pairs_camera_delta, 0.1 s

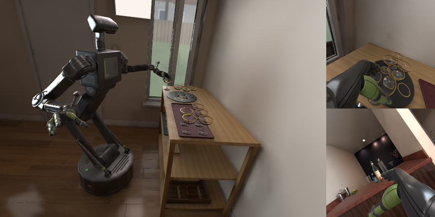R -362 70 616, 79 42 -44, -45 -8 -89, 96, tips 15 -12 123, 21 106 124, 4 106 125, -13 107 122, -28 104 102. L 49 -301 1640, 44 86 -25, -76 20 -62, 81, tips 17 2 126, 21 -96 126, 3 -92 126, -12 -90 122, -27 -90 109. Base. Camera 1386, 9 -90 -42

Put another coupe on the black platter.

R: position x=+0 y=+0 z=+0 rotation rx=+0.0 ry=+0.0 rz=+0.1 | L: position x=+29 y=-8 z=+44 rotation rx=+0.1 ry=+0.3 rz=+0.1 grip=-15 thumb thumb_x=+0 thumb_y=-19 thumb_z=+2 index index_x=-2 index_y=+15 index_z=+1 middle middle_x=+1 middle_y=+8 middle_z=-1 ring ring_x=+0 ring_y=+0 ring_z=+0 little little_x=+0 little_y=-2 little_z=+0 | base forward=+0 left=+0 turn_left=+0.0
